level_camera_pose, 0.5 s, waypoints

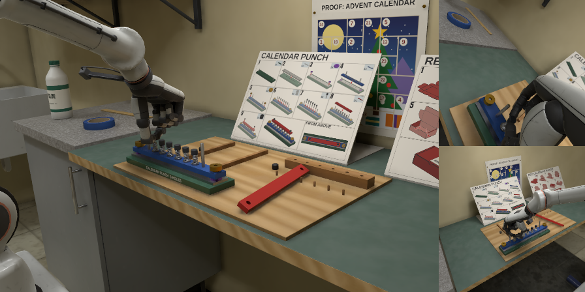R -178 294 1079, 2 100 6, 33 -7 94, 2, tips 25 49 154, 26 81 157, 9 64 89, -15 60 80, -31 59 72. Base. Camera 1229, -1 28 96, 100 5 0
R456573520502600506533493594002t500500500i500500500m500500500r500500500l500500500 B500500500

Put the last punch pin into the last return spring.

R456574519502600506533493594000t501506498i501494497l501500500
